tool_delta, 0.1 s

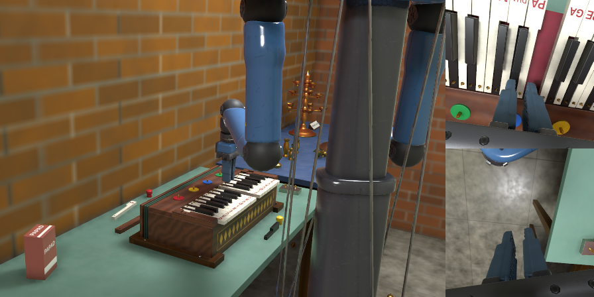R 462 491 1622, 0 100 0, -98 0 20, 15. L 38 522 1530, -2 100 1, -46 0 -89, 14. Base. Camera 677, 1 27 96, 100 -4 0

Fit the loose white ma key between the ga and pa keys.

R500500500 L497490478499502500500 B500500500
